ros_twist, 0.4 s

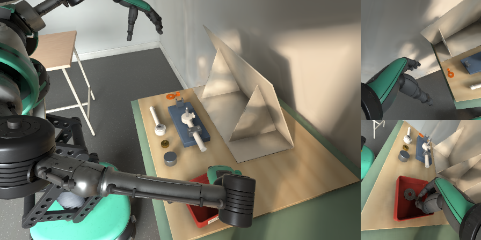R 443 -582 31, 0 0 -100, 51 86 0, 1, tips 16 36 124, 16 60 125, 7 45 64, -10 42 56, -22 42 51. L 495 -41 261, 0 0 -100, -100 0 0, 96, tips 15 12 123, 21 -106 124, 4 -106 125, -13 -107 122, -28 -104 102. Camera 268 -786 533, 31 67 -67, 89 -46 -5

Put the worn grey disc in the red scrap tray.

right_twist: {linear: {x: 0.000, y: 0.000, z: 0.000}, angular: {x: 0.00, y: 0.00, z: 0.00}}
right_gripper: {position: 0.005}
right_thumb: {thumb_x: -0.003, thumb_y: -0.028, thumb_z: 0.007}
right_index: {index_x: -0.003, index_y: 0.026, index_z: 0.007}
right_middle: {middle_x: 0.000, middle_y: 0.000, middle_z: 0.000}
right_ring: {ring_x: 0.000, ring_y: 0.000, ring_z: 0.000}
right_little: {little_x: 0.000, little_y: 0.000, little_z: 0.000}
left_twist: {linear: {x: 0.000, y: 0.000, z: 0.000}, angular: {x: 0.00, y: 0.00, z: 0.00}}
left_gripper: {position: 0.096}
left_thumb: {thumb_x: 0.000, thumb_y: 0.000, thumb_z: 0.000}
left_index: {index_x: 0.000, index_y: 0.000, index_z: 0.000}
left_middle: {middle_x: 0.000, middle_y: 0.000, middle_z: 0.000}
left_ring: {ring_x: 0.000, ring_y: 0.000, ring_z: 0.000}
left_little: {little_x: 0.000, little_y: 0.000, little_z: 0.000}
